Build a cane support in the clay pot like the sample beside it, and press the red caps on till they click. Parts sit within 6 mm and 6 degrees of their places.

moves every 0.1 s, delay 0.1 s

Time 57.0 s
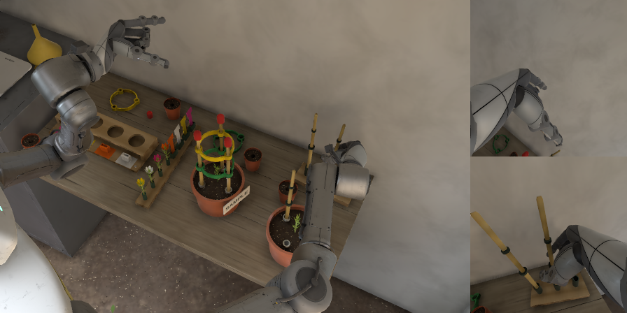C553 R565779467458571557581501559020t514525634i516576635m507547580r489543571e518727349 L459676463597518515514505401073t509510633i517388634m507453580r489456571e383756448

hold
hold
hold
hold
hold
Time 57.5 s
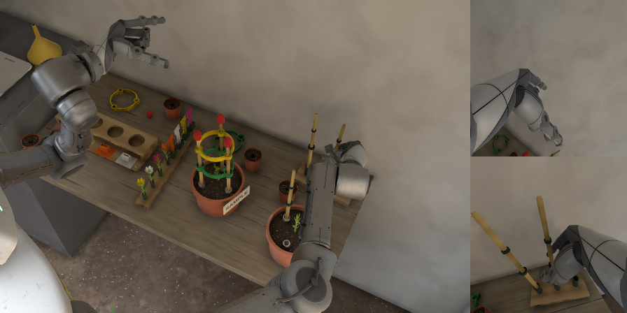C553 R565779467458571557581501559020t514525634i516576635m507547580r489543571e518727349 L459676463597518515514505401073t509510633i517388634m507453580r489456571e383756448

hold
hold
hold
hold
hold
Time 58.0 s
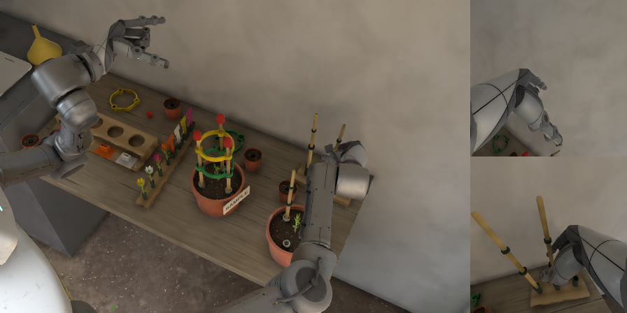C553 R565779467458571557581501559020t514525634i516576635m507547580r489543571e518727349 L459676463597518515514505401073t509510633i517388634m507453580r489456571e383756448

hold
hold
hold
hold
hold
